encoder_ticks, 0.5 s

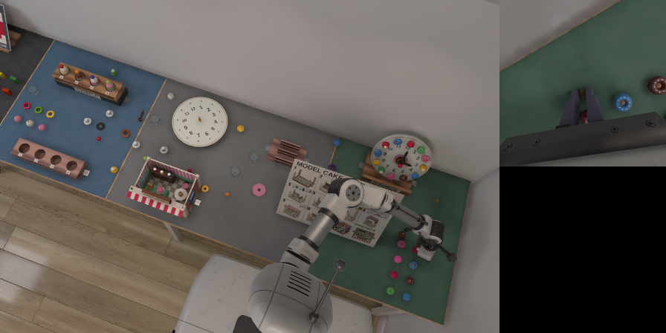R joints 11 97 113 85 -106 -49 -164, 585 -511 19, -9 -33 -94, -96 27 0, 13. Torso joints 648. Base. Camera 94 92 1643, 34 9 -94, 33 -94 3
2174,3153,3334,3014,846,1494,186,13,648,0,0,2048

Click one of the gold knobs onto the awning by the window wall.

2146,3207,3307,3053,807,1468,185,0,648,0,0,2048
